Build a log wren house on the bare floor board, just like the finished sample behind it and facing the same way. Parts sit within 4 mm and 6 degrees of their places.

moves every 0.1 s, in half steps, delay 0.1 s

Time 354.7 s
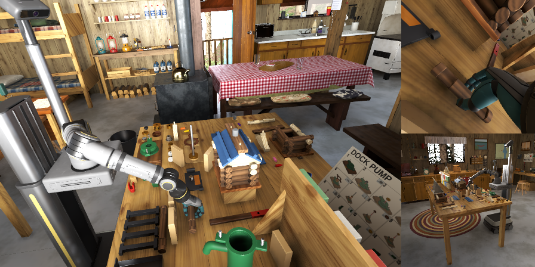C530 R476681406479598499597521508026t512518604i518557606m503557605e390595409

Rt501513497i499492498m500498499
Rt501516496i500490497m500496499
hold
R501488502i500489497m500495499
R501468502
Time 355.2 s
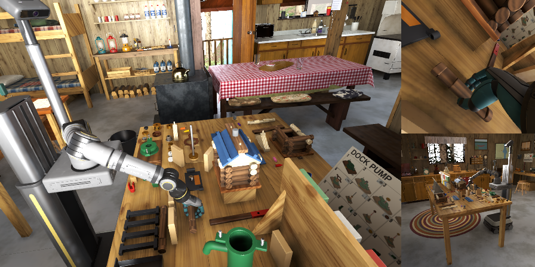C530 R476680406479598499597521508022t512521604i518555605m503557605e390595409

R500440500i499490497
R500416500e480462500
R499392503
R498372505
R493360520500494500500
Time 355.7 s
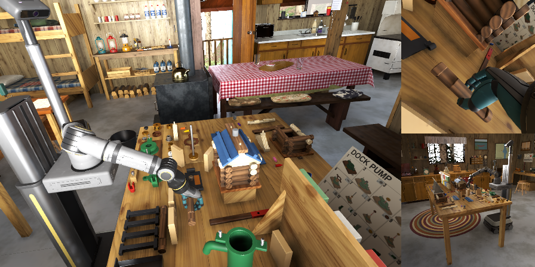C530 R476664406480598499598520508022t512521604i518555605m503556605e387586409

R484360546500486500500
R474384583500476500500e464434517
R463422618499466503500e466442517
R456458642499460503500e472454516
R451484657501456502500
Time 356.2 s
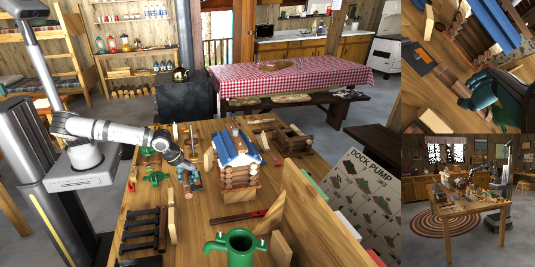C530 R471644422480598495595521523022t512521604i518555605m503556605e380574413

R448496661501454502500
R447500663501452502500
R447500663501452502500e504478520
R447500663501452502500e511484521
R447500663503452501500e521490524
